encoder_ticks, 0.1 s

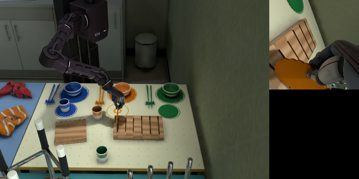R joints 80 66 -113 115 20 -42 39, 493 -256 148, 30 -36 -88, 77 64 0, 0, tips 13 35 104, 20 44 106, 5 44 105, -8 34 51, -17 33 46. Torso joints 722. Base. Camera 1325 -1107 1177, -51 61 -61, 76 65 1
2961,2795,764,3358,2272,1573,2489,0,13,35,104,20,44,106,5,44,105,-8,34,51,-17,33,46,722,0,0,2048

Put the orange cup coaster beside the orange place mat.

2995,2802,751,3374,2301,1564,2474,0,20,73,75,14,21,93,4,25,91,-8,34,49,-17,33,44,722,0,0,2048
